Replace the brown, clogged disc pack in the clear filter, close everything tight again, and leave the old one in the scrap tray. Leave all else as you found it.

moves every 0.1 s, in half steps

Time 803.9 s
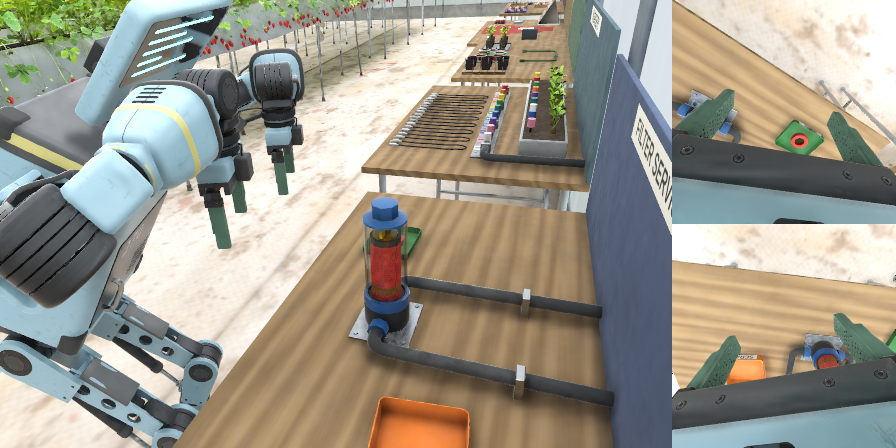C528 R452595427500600500504500600110e425559357 L467605496501600500504500600110e456563572

hold
R500496500e507506502 L500496500
R500484500e518518503 L500484500e506508498
R500472500e525518505 L500470500e510508494
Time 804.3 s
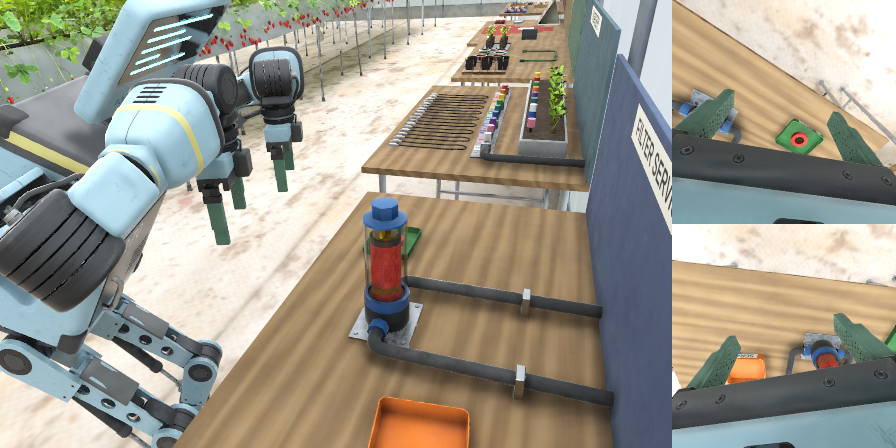C528 R452593427500600500504500600110e426561358 L467603496501600500504500600110e457563572

R499460498e525508508 L500460500e508496494
R499448498499500498500e523498512 L500448500500500497500e504482492
R500456500e517492511 L498456501e500480494
R500466500e511488507 L498464501e499478496
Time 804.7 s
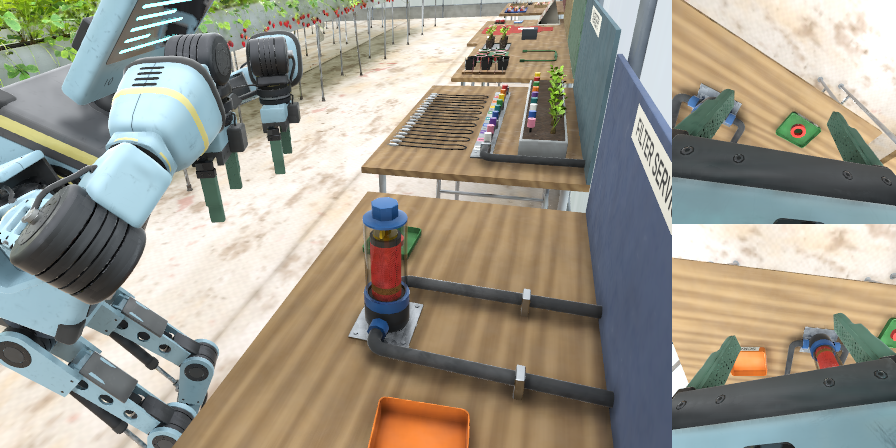C528 R452583427501600500504500600110e431561360 L466593496502600500504500600110e457561570

R500462500e508482506 L500462500e499474496
R500456500e506476508 L502456499e498468494
R498454501e504470507 L500454500e496466495
R497462500e497468503 L498462501e495470497
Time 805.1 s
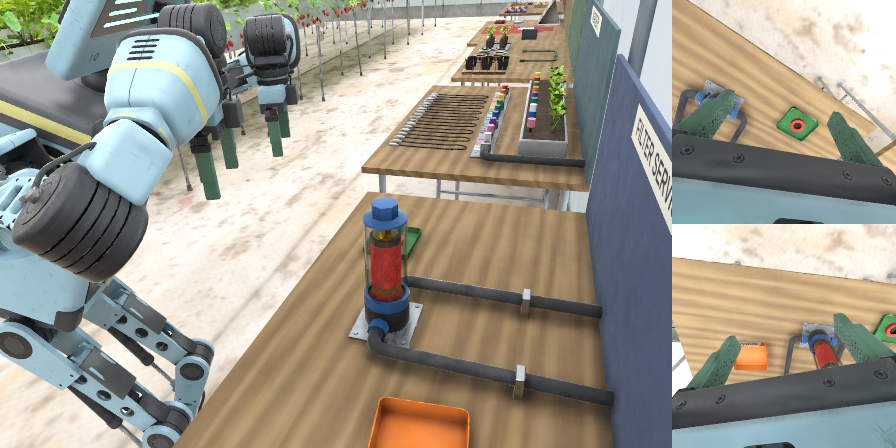C528 R452573428501600500504500600110e432556362 L466583496502600500504500600110e457554569

R499462498e493462501 L498462501e495472497
R500460500e490460501 L500460500e493470495
R500458500e491456502 L500458500e490466495
R500458500e488458502 L500460500e490466495
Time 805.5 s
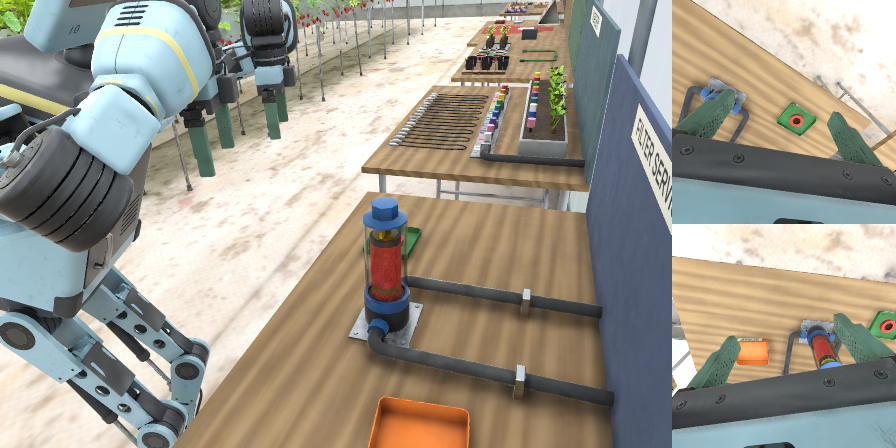C528 R452564427501600500504500600110e431547362 L466574496502600500504500600110e455547569

R500464500e490464503 L500466500e492474494
R503474500e491474502 L500476500e494486492
Re488478502 L502486499501500502500e490488495
R503498500501500502500 L503500500500500503500e493500495
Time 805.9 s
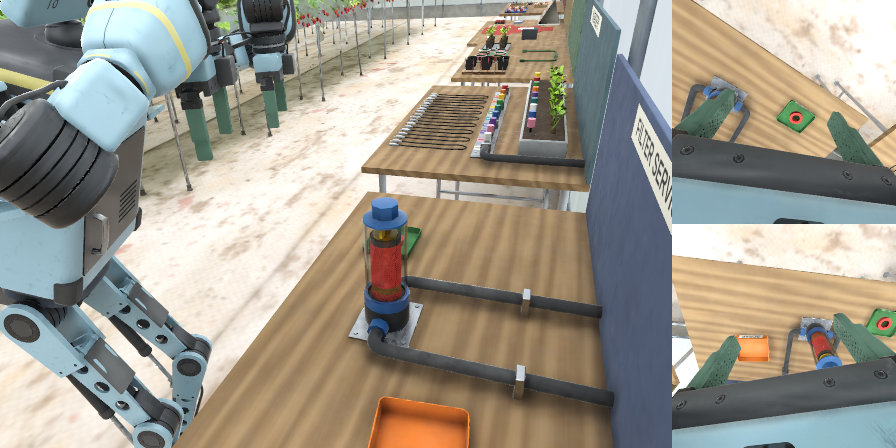C528 R452559428501600500503500600110e428540363 L467569496501600500504500600110e453543567

R502506499
hold
L500494500
hold
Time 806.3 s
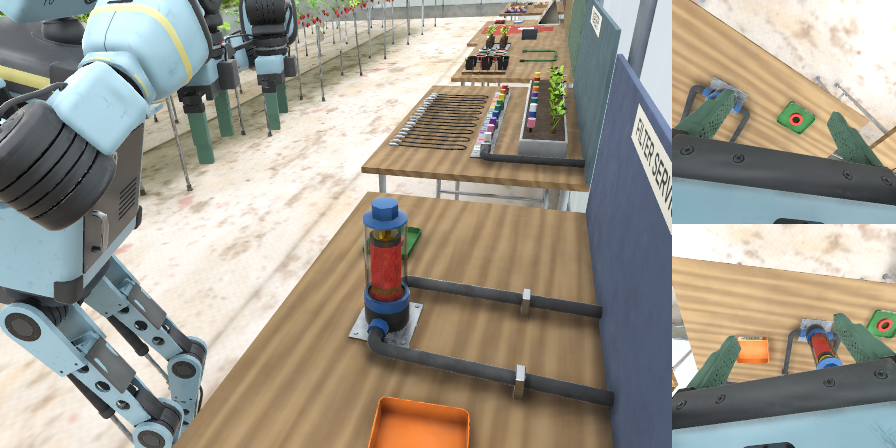C528 R452560427500600500503500600110e428540362 L467570496500600500504500600110e453544567

B501501499
B506505490
R501498502 B514512475
B524519460
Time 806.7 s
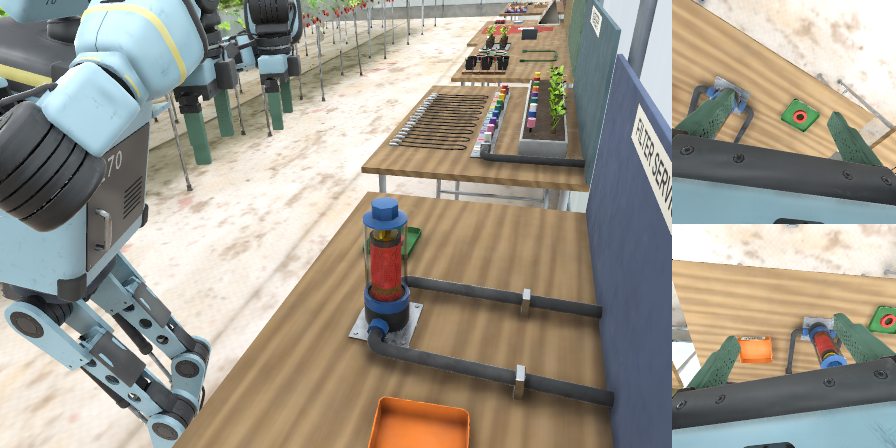C528 R453560426500600500508500600110e427540362 L471570493501600500509500600110e459544566

B532525448
B536528441
B537529438
B536528441
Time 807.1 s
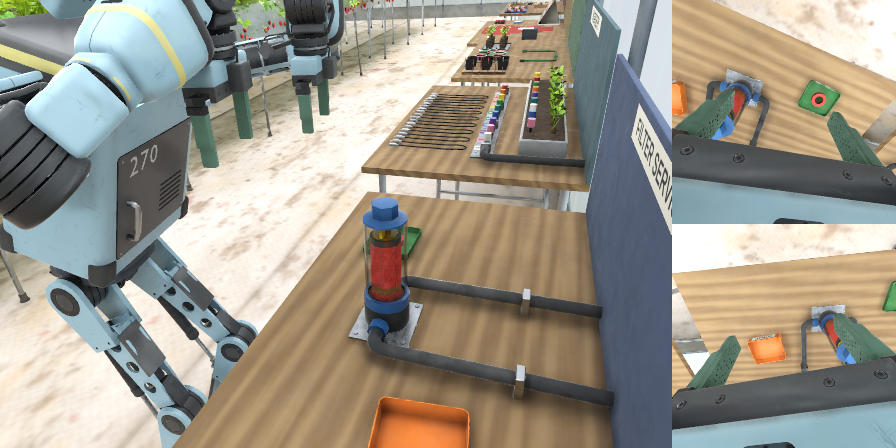C528 R459560422500600500526500597110e421540363 L488570485500600500527500596110e487544559

B531525448
B524519459
B515512474
hold
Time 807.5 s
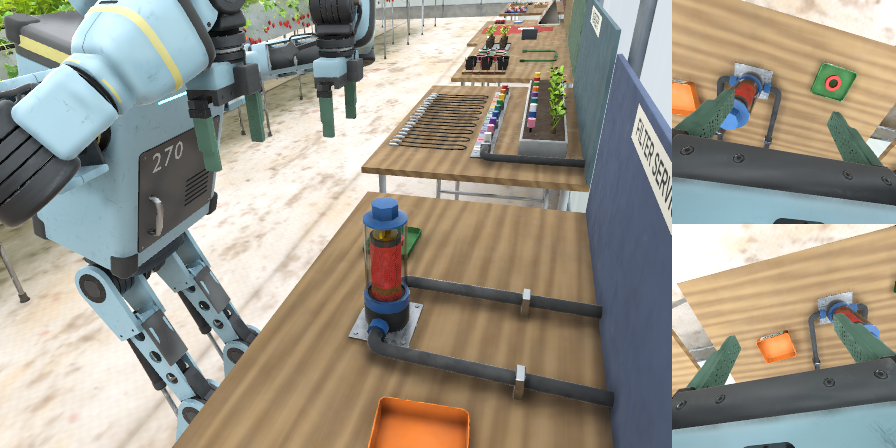C528 R462560418500600500536500593110e417540364 L498570478500600500537500593110e508544550

hold
hold
hold
hold
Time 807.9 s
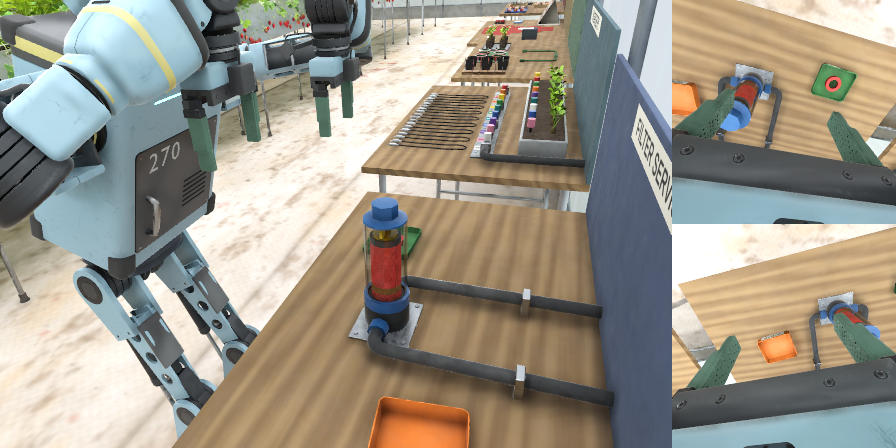C528 R461560418500600500536500593110e416540364 L497570478501600500537500593110e507544550

hold
hold
hold
hold
